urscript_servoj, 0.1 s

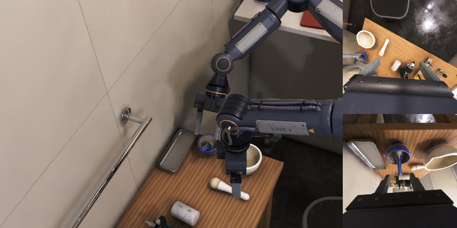R joints 34 63 45 84 -24 36 -68, 591 -95 102, 21 68 -70, -95 30 0, 55. L joints -15 29 -3 86 -19 71 20, 497 161 270, 0 0 -100, 0 100 0, 110. Torso joints 500. Base. Camera 488 813 1256, 15 -64 -75, -99 -9 -11
servoj([0.5865, 1.0937, 0.7914, 1.4604, -0.4174, 0.6266, -1.1872]) # right
rq_move(128) # right
servoj([-0.2653, 0.5010, -0.0438, 1.4931, -0.3380, 1.2470, 0.3504]) # left
rq_move(0) # left
set_torso([0.500])
set_base([0.000, 0.000, 0.0000])

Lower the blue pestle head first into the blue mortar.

servoj([0.6210, 1.0168, 0.8300, 1.4810, -0.3857, 0.6874, -1.1837]) # right
rq_move(93) # right
set_base([0.000, 0.000, 0.0001])
